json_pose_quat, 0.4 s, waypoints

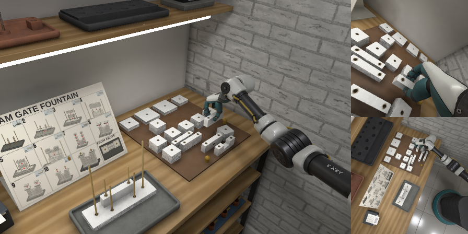R 525 -722 898, 0 0 -100, 89 -45 0, 16, tips 15 32 124, 24 63 125, 6 63 125, -10 41 57, -21 40 52. Base. Camera 401 302 1575, 22 -80 -56, -95 -31 6
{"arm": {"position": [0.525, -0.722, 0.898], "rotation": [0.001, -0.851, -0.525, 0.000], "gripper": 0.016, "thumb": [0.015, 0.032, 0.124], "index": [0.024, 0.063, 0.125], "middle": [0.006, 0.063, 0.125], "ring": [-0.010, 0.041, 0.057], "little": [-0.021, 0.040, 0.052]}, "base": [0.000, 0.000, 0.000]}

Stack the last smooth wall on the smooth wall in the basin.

{"arm": {"position": [0.530, -0.714, 0.900], "rotation": [0.004, -0.851, -0.525, 0.002], "gripper": 0.001, "thumb": [0.017, 0.049, 0.118], "index": [0.023, 0.052, 0.122], "middle": [0.005, 0.055, 0.121], "ring": [-0.010, 0.043, 0.056], "little": [-0.021, 0.042, 0.051]}}
